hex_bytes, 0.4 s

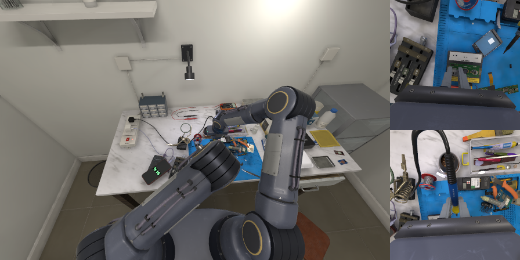R 117 707 536, -3 96 28, 100 1 9, 16. L 24 792 401, -2 94 35, 99 -2 11, 14. Base. Head -6 50. Camera 828, 0 77 64, 100 0 0

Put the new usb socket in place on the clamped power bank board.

800800800800800800FFE7DD7EC808816753805EB4800800800800800
